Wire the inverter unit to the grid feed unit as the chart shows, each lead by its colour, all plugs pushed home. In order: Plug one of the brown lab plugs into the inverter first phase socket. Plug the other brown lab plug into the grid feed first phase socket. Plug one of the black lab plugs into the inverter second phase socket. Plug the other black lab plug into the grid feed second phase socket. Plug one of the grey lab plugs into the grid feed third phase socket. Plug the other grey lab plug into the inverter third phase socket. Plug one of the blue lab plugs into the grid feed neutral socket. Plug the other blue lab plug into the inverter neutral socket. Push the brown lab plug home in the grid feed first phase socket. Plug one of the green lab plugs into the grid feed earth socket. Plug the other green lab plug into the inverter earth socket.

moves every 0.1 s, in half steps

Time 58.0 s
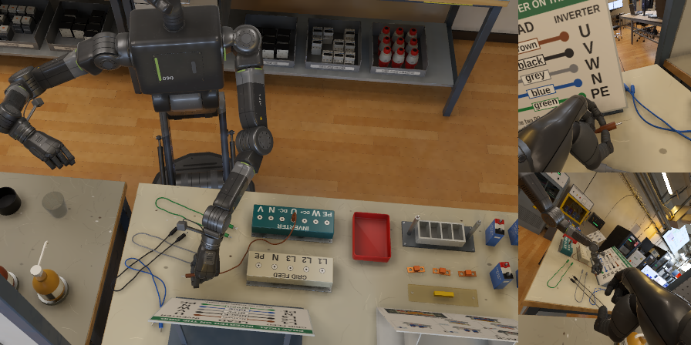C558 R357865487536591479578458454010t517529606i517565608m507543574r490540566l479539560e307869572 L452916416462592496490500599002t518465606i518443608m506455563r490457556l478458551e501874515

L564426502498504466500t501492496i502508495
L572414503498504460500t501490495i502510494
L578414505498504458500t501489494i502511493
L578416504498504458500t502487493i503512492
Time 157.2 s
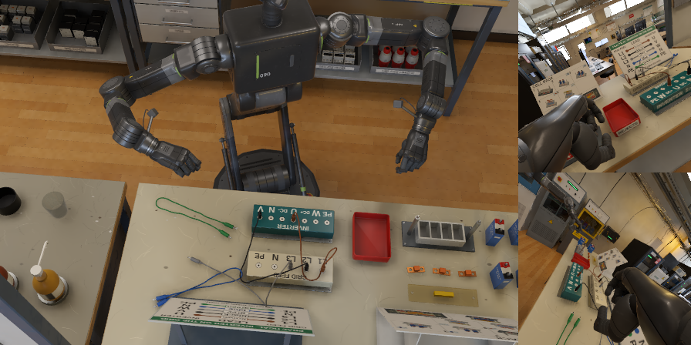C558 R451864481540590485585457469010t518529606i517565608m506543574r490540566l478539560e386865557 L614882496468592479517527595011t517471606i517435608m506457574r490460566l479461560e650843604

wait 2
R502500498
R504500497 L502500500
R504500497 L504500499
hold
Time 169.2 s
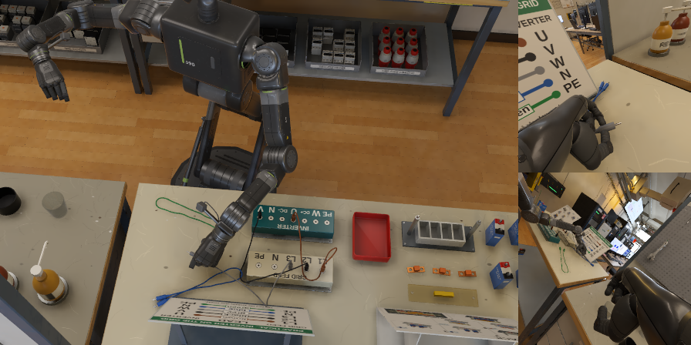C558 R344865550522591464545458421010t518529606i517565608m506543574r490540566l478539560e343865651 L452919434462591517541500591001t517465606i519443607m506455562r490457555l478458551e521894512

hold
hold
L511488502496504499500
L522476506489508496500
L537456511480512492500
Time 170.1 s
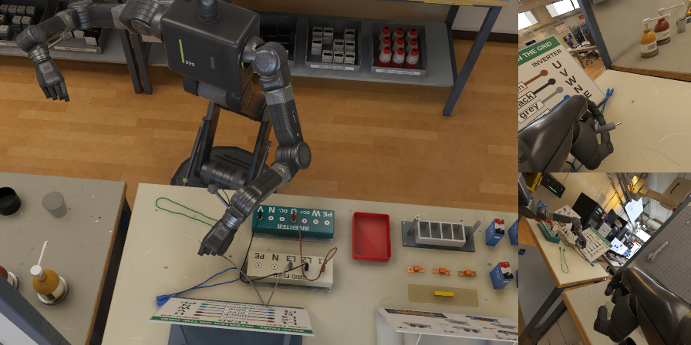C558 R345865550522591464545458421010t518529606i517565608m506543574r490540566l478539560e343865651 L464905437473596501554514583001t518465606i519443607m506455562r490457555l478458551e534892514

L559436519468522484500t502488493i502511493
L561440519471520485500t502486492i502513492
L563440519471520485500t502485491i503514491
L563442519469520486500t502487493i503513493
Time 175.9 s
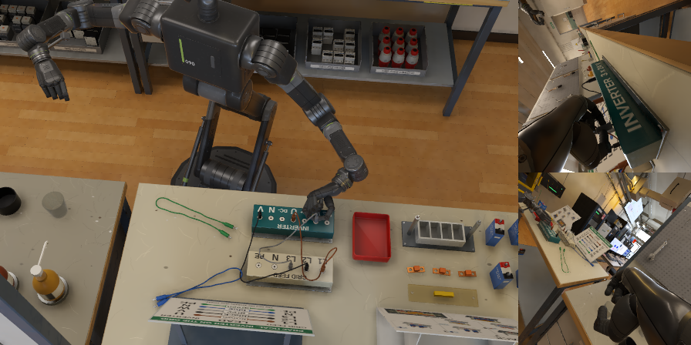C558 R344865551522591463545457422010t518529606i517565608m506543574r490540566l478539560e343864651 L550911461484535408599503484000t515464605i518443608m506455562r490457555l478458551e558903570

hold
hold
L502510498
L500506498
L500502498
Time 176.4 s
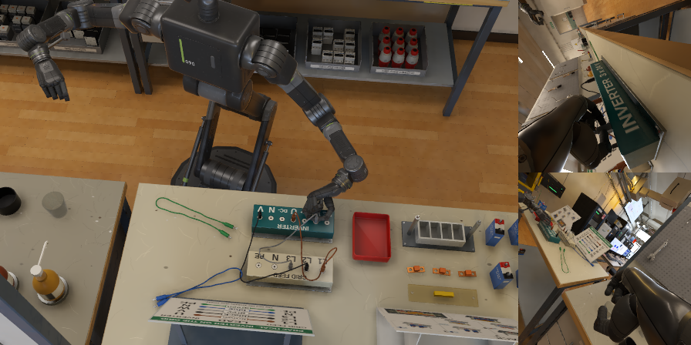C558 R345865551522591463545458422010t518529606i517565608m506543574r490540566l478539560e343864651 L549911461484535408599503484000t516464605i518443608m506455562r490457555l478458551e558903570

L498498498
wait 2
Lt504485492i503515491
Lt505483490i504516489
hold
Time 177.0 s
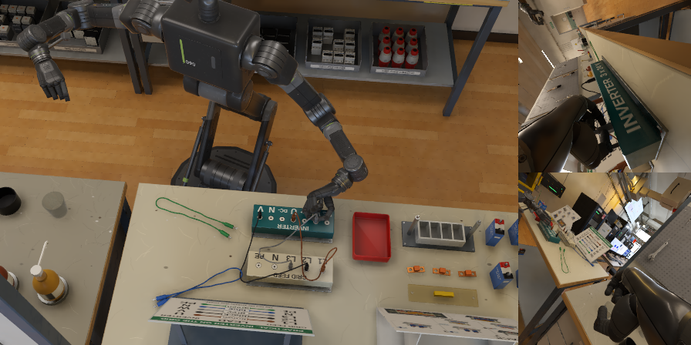C558 R345865551521591463545458422010t518529606i517565608m506543574r490540566l478539560e343865651 L549911461484535408599502484000t517464606i518443608m506455562r490457555l478458551e558903571

Lt502491495i501509495
Lt499500500i500501500
Lt500501500i500499500
Lt501501500i500498500
Lt501502501i500498500
Lt501503500i500498500
Lt500509500i499490499m500501504r500502504l500501503
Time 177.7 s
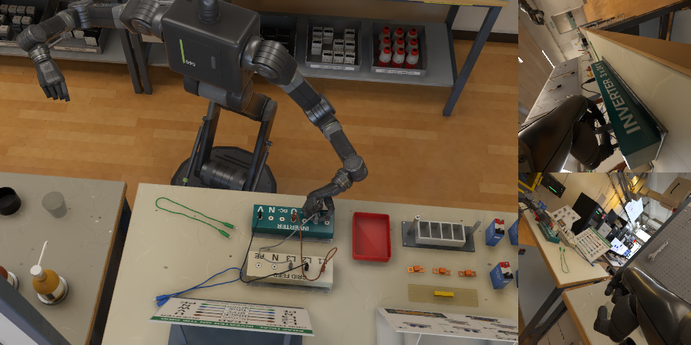C558 R345865551522591463545458421010t518529606i517565608m506543574r490540566l478539560e343865651 L549911461484536408599503484006t517468606i518440608m506455562r490457555l478458551e558903571

Lt499515500i498486499m500502507r500501503
Lt498517503i497483500m500501508r500502507l501502506
Lt498515509i498483508m500501507r500501504l500501503
Lt499510510i499488510m500500505l500500503
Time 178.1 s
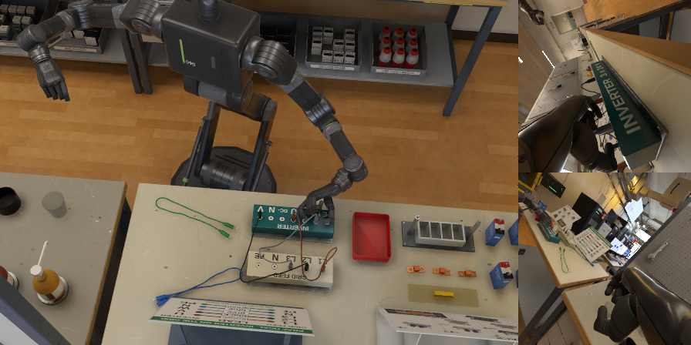C558 R345865551521591463545458422010t518529606i517565608m506543574r490540566l478539560e343865651 L549911461484535408599503484034t515487612i515419613m506457572r490459562l478460556e558903571

Lt499506507r500500502l500500502
Lt499503503i500498503m500500502r500500502
Lr500500502
Lt501501501r500500502l501500501
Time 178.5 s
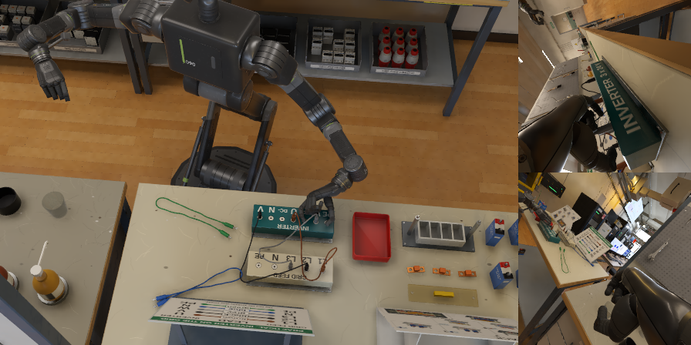C558 R345865551522591463545458422010t518529606i517565608m506543574r490540566l478539560e343865651 L549911461484535408599503484041t514491617i515415618m506457574r490459564l478460558e558903571

Lr500500502
L500498500
L501496506l500501501
L503488516
L506476523
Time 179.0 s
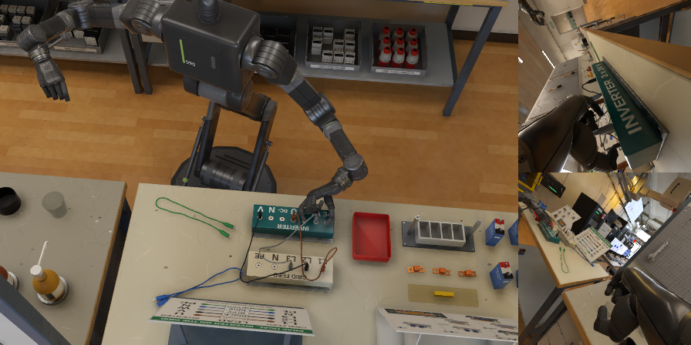C558 R345865551522591463545458422010t518529606i517565608m506543574r490540566l478539560e343865651 L549910463484535408599503484041t515492618i515415618m506457574r490459566l478461559e558903572

L507454527
L503430526
L495420515503496504500
L480430502508490509500
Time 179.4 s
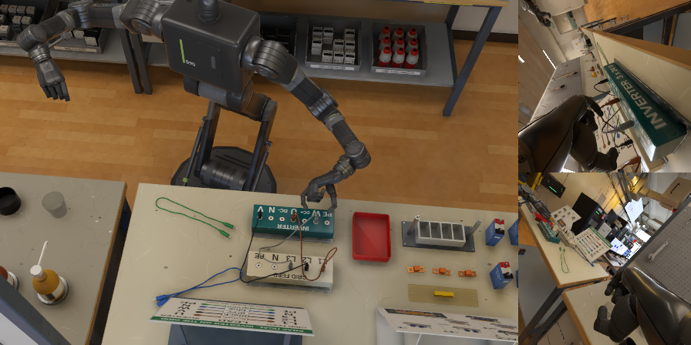C558 R345865551522591463545458422010t518529606i517565608m506543574r490540566l478539560e343865651 L550899468485536408599503485041t515492618i515415618m506457574r490459566l478461559e561901576

L465454488513484516500
L453474478518478519500
L446486472521474523500e495504495
L443490468521472523500
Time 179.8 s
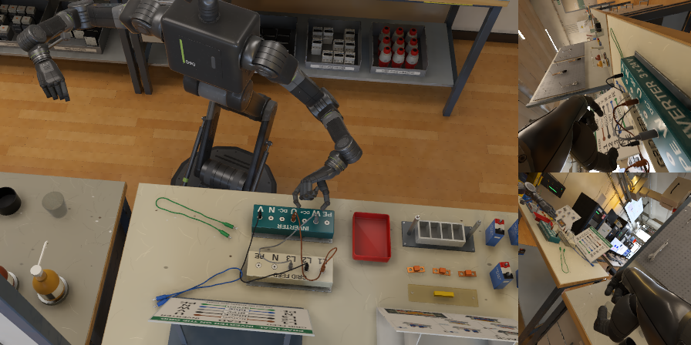C558 R345865551521591463545458421010t518529606i517565608m506543574r490540566l478539560e343864651 L543893464492544411599516499041t515492618i515415618m506457574r490459566l478461559e561901575

L443492468521472523500
L443492470521472525500
L443492470521472525500
L443492468521472525500
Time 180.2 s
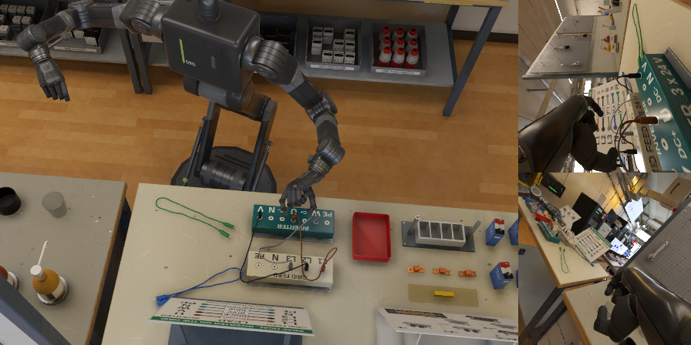C558 R345865551521591463545458422010t518529606i517565608m506543574r490540566l478539560e343865651 L532892459500556417593529520041t515492618i515415618m506457574r490459566l478461559e559902571

L443492468521474525500
L443494468521474525500
L443494468521472525500
L443494468521472523500
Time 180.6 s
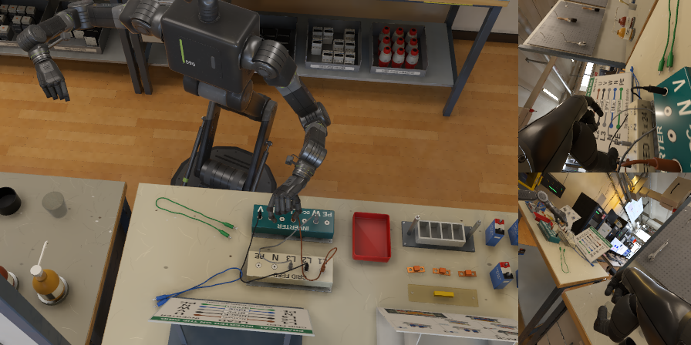C558 R345865551521591463545458421010t518529606i517565608m506543574r490540566l478539560e343865651 L522891453505567426583539540041t515492618i515415618m506457574r490459566l478461559e552906562

L445494468521472525500
L445496468521472525500e416524443
L445496468521472525500e412520443
L445496468521472523500e410514444
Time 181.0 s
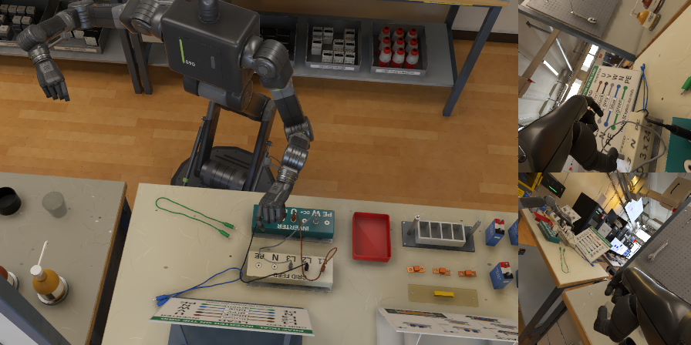C558 R345865551521591463545458421010t518529606i517565608m506543574r490540566l478539560e343864651 L511891448506577436566545560041t515492618i515415618m506457574r490459566l478461559e537911550

L447496467521472523500
L447498467521472523500
L447498469523474522500
L447498469523474524500e440488452
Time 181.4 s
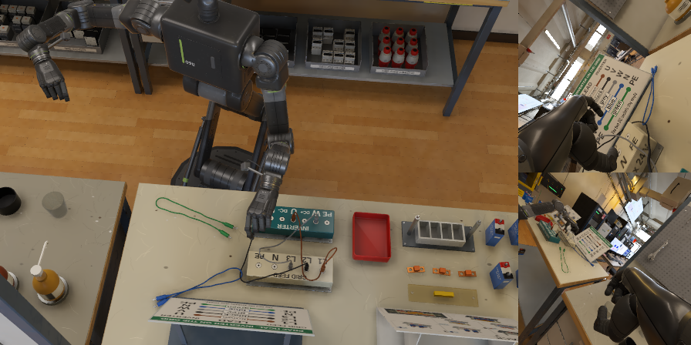C558 R345865551522591464545458421010t518529606i517565608m506543574r490540566l478539560e343865651 L501891442504586448547544577041t515492618i515415618m506457574r490459566l478461559e521912540

L449498467521472525500e458484453
L449500467521472523500e469482455
L449502467521472523500e467480455
L449500469521472523500e467476455
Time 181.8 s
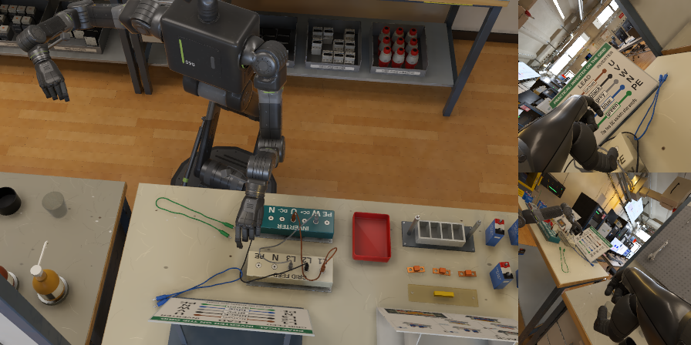C558 R345865551522591464545458421010t518529606i517565608m506543574r490540566l478539560e343865651 L491891436498592461525538589041t515492618i515415618m506457574r490459566l478461559e514908531

L449502469521472525500e467474455
L449502469521474525500e469474457
L449504469521474523500e469472457
L451504469521472523500e472468459
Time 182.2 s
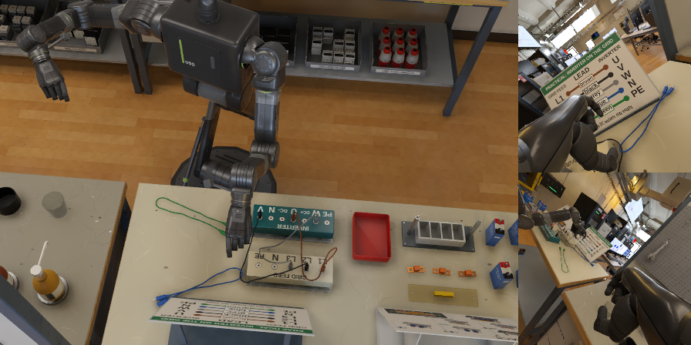C558 R344865550522591464545458421010t518529606i517565608m506543574r490540566l478539560e343865651 L480892431489596473503528596041t515492618i515415618m506457574r490459566l478461559e508903522

L451504469521472525500e472466459
L451504469521472525500e472464461
L449504469521474525500e472464461
L449504469521472523500e473462462
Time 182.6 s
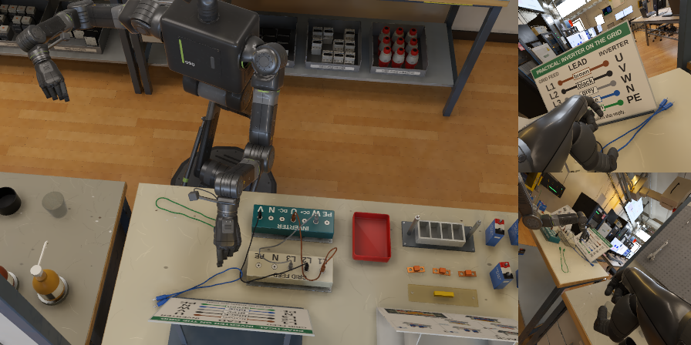C558 R344865550522591464545458421010t518529606i517565608m506543574r490540566l478539560e343864651 L470893425478596483482513598041t515492618i515415618m506457574r490459566l478461559e503896515

L452504471521472523500e473460464
L452506471521472523500e473458464
L452506471521474525500e475458466
L452508471521474525500e476456468
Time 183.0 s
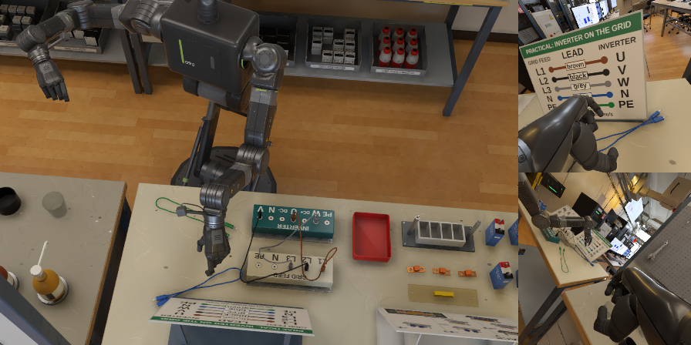C558 R344865550522591464545458421010t518529606i517565608m506543574r490540566l478539560e343865651 L460894419466594491464496593041t515492618i515415618m506457574r490459566l478461559e498889508

L454512474519476523500e481460473
L461522479516478517500e488468480
L475540486510484512500e504486487
L490556492e523502494
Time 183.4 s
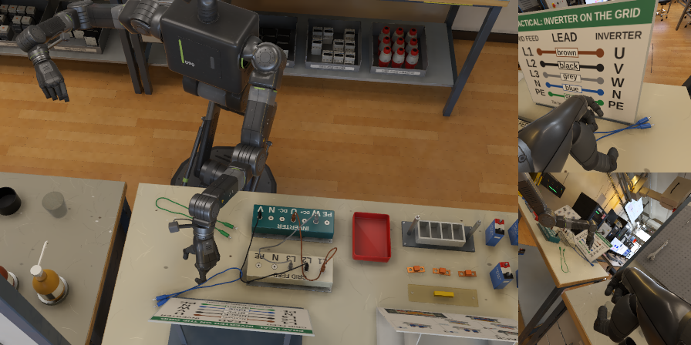C558 R344865550522591464545458421010t518529606i517565608m506543574r490540566l478539560e343865651 L451898415456589495452481586041t515492618i515415618m506457574r490459566l478461559e495882503

L500562498e534510498
L504552499500500502500e531510500
L502530502
L502512502
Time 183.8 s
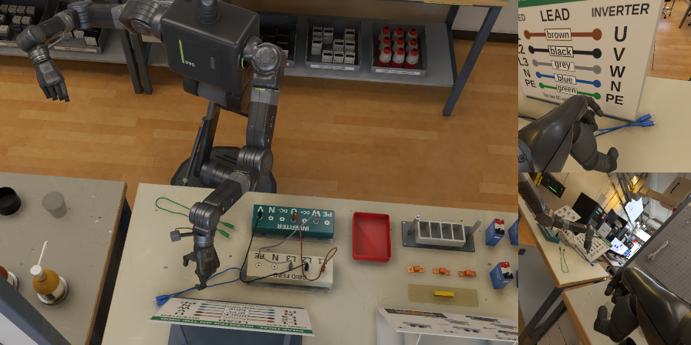C558 R345865550522591464545458421010t518529606i517565608m506543574r490540566l478539560e343865651 L451908414454589495452479585041t515492618i515415618m506457574r490459566l478461559e501884503

hold
hold
hold
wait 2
L504498501
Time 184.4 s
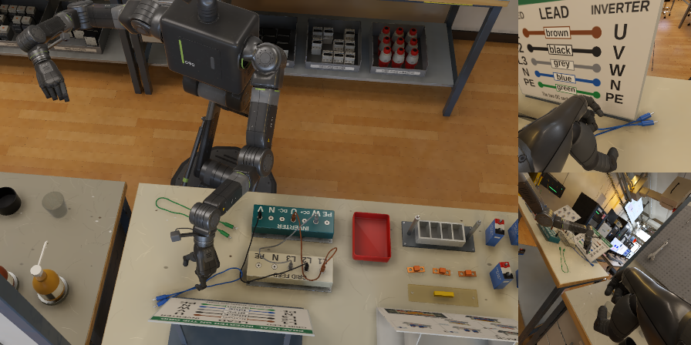C558 R344865550522591464545458421010t518529606i517565608m506543574r490540566l478539560e343865651 L451909414454589495452479585041t515492618i515415618m506457574r490459566l478461559e501884503

L506498501
hold
L504498501
hold
hold
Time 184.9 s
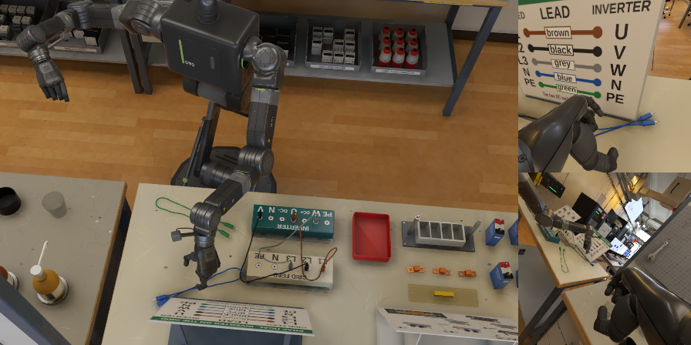C558 R344865550522591464545458421010t518529606i517565608m506543574r490540566l478539560e343865651 L452909415454589495452479585041t515492618i515415618m506457574r490459566l478461559e501884503

L502512502
L502526502
L503544504
L502550502500498500500
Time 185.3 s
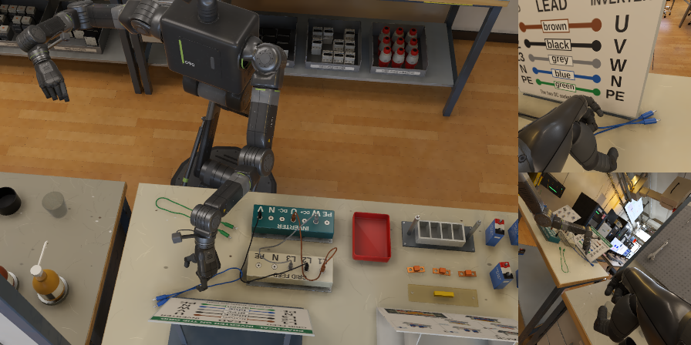C558 R344865550522591464545458421010t518529606i517565608m506543574r490540566l478539560e343865651 L452913415454589496452479585041t515492618i515415618m506457574r490459566l478461559e501886504

L502548502
L502540502
L502530502
L502524502
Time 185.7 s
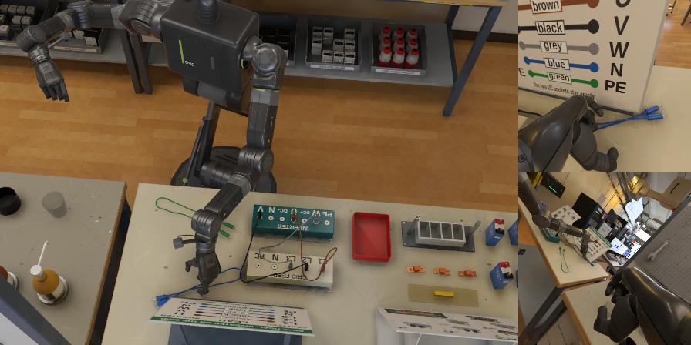C558 R344865550522591464545458421010t518529606i517565608m506543574r490540566l478539560e343865651 L452922415454589495451479585041t515492618i515415618m506457574r490459566l478461559e501888506

L499516504
L498510509
L491504516
L486500521
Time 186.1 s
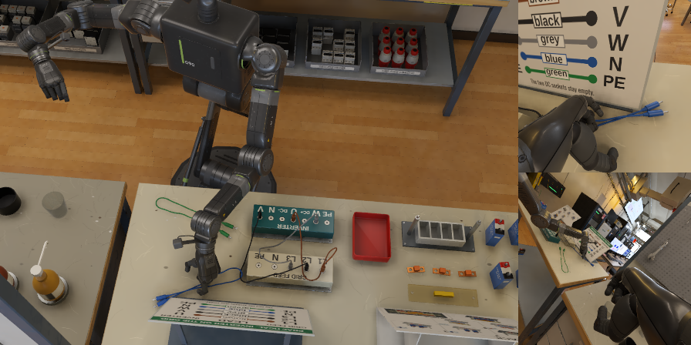C558 R344865550522591464545458421010t518529606i517565608m506543574r490540566l478539560e343865651 L451924416454589495451480585041t515492618i515415618m506457574r490459566l478461559e501889508

L481500528e505508507
L479500528e513506504
L479500530i500500501e511506504
L479500530
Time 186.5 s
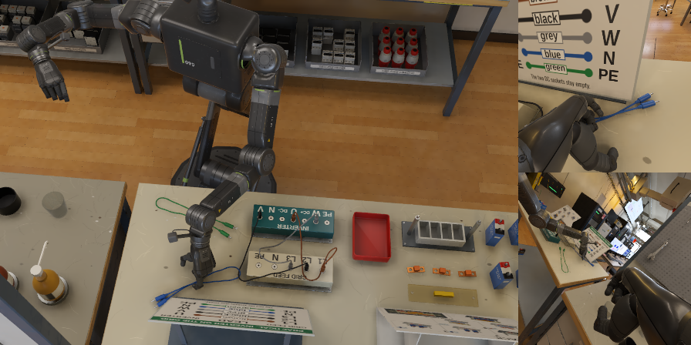C558 R344865550522591464545458421010t518529606i517565608m506543574r490540566l478539560e343865651 L447924421455589495451480585042t515492618i515414618m506457574r490459566l478461559e502891509

L477500531i499500501
L477500531e501508508
L477502531e509504502
L479502530i500501500e507504503
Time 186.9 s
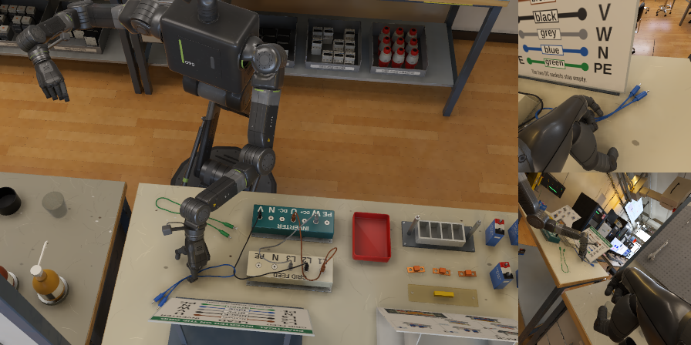C558 R344865550522591464545458421010t518529606i517565608m506543574r490540566l478539560e343865651 L442924427455589494451480585042t515492618i515413619m506457574r490459566l478461559e503892510

L477502531i500502500e498506509
L477502531e494508509
L477500531e499504504
L477500529e504500499
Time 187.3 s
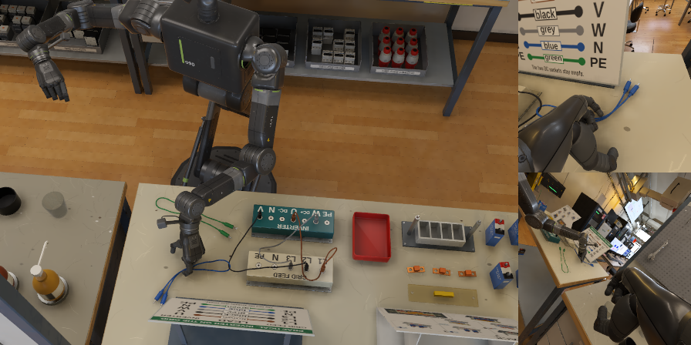C558 R344865550522591464545458421010t518529606i517565608m506543574r490540566l478539560e343865651 L438924433455589495451480585042t515492618i515414618m506457574r490459566l478461559e502894511

L477500529e502500500
L479498526
L485490519
L492478512
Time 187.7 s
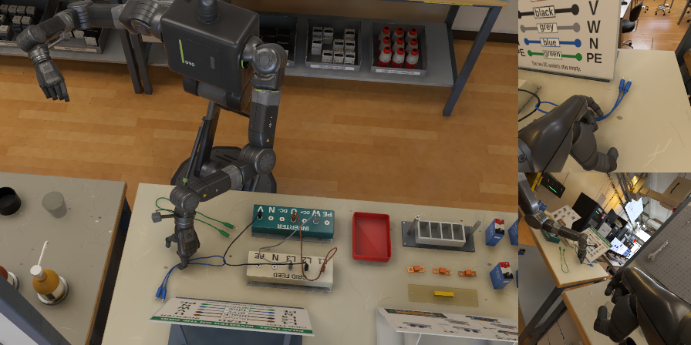C558 R344865550522591464545458421010t518529606i517565608m506543574r490540566l478539560e343865651 L434923437455589495451480585041t515492618i515415618m506457574r490459566l478461559e502894512

L498458502
L500444500
L500438500
L500448502
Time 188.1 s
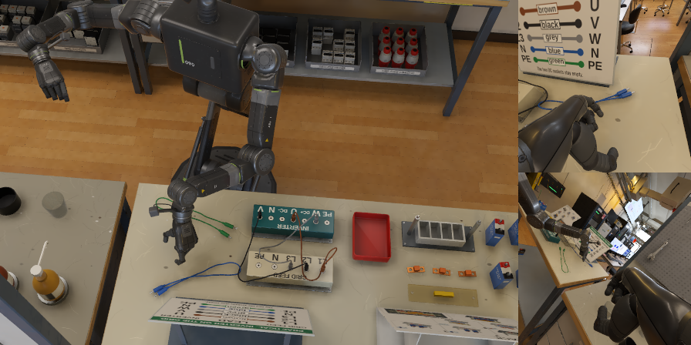C558 R344865550522591464545458421010t518529606i517565608m506543574r490540566l478539560e343865651 L433915438454589495451480585041t515492618i515415619m506457574r490459566l478461559e501892510

L500466502i501499500
hold
L502496502i500499500
hold
hold
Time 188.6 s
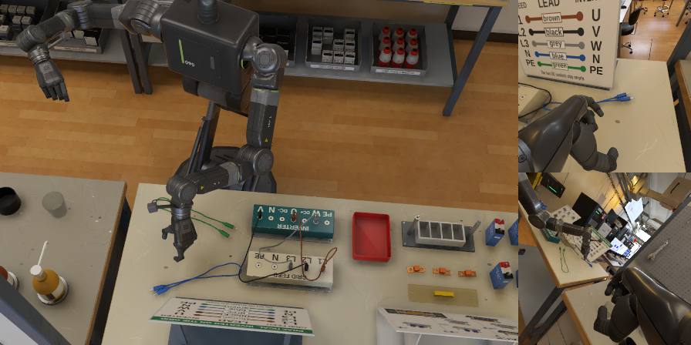C558 R344865550522591464545458421010t518529606i517565608m506543574r490540566l478539560e343865651 L433910438454589495451479585042t515492618i515414619m506457574r490459566l478461559e501891509

hold
L510492490498502500500t500498497i500503496
L522486477494502499500t501492489i501508489
L539478458489502496500t501488489i501511490
L548474450487502494500t501489492i501510493
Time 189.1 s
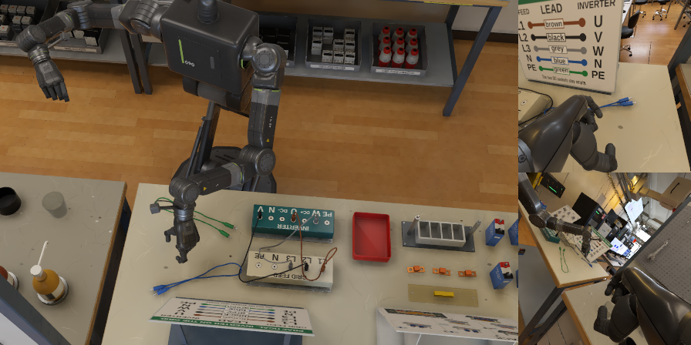C558 R344865550522591464545458421010t518529606i517565608m506543574r490540566l478539560e343865651 L436908435455589493452483586030t516484609i516423609m506457574r490459566l478461559e503890508

L544476453489504494500t501491497i501510498
L534484465491504496500t502490500i501505500
L519492480t501493500i501505500
Lt500499500i500501500
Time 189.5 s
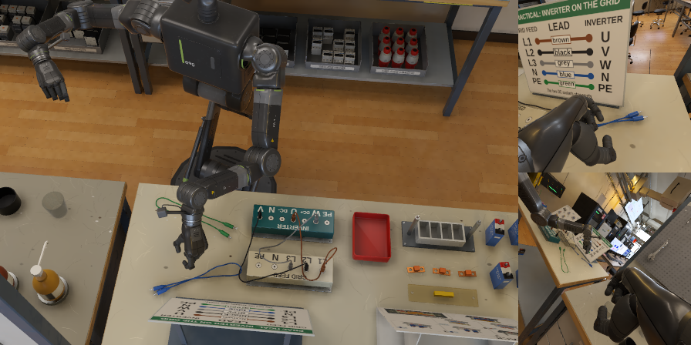C558 R345865550522591464545458421010t518529606i517565608m506543574r490540566l478539560e343865651 L443905427458590488453490588014t517473607i517431608m506457574r490459566l478461559e506887505

Lt499502499i501506498m500500499r500500499l501500499
Lt500504500i500502500m500499500r500501500l501500500
Lt500498500i500502500
Lt501494498i501505498m500500499r500500499l500500499 B500501497
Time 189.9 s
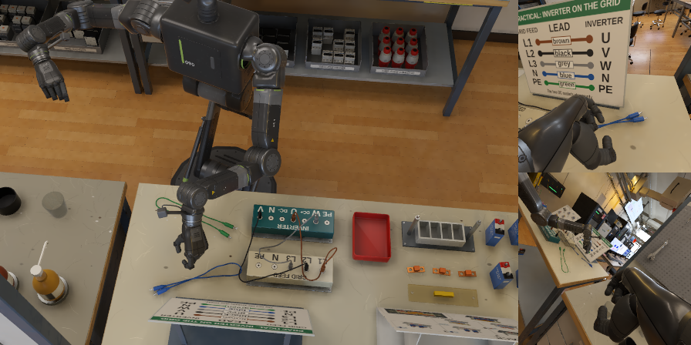C558 R344865550522591464545458421010t518529606i517565608m506543574r490540566l478539560e343865651 L443905427458590488453490588015t517475606i518435607m506456574r490460566l479461559e506887505

Lt500497500i500500501m500500501r500500501l500500501 B502502484
Lt500497499i500504499m500500499r500499500l500499500 B504505466
Lt500501501i499498501m500500501r500500501l500500501 B505507450
B505508446
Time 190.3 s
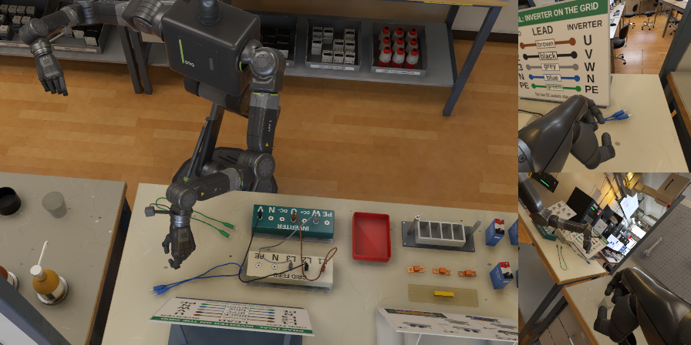C558 R342865559519591462538458418010t518529606i517565608m506543574r490540566l478539560e349865659 L430905427457590492461490591008t517470606i518437607m507456574r490460566l479461559e500887500

B505507452
Li500499501 B504505466
hold
hold
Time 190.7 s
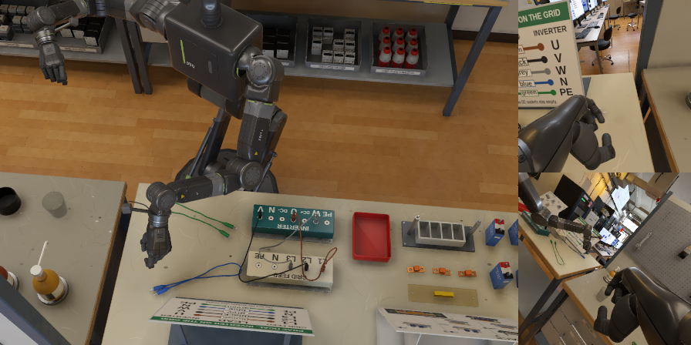C558 R341865568514591460530458414010t518529606i517565608m506543574r490540566l478539560e357865668 L414905429457590496470490595011t517471606i518435608m507456574r490460566l478461560e491887494

hold
hold
hold
hold
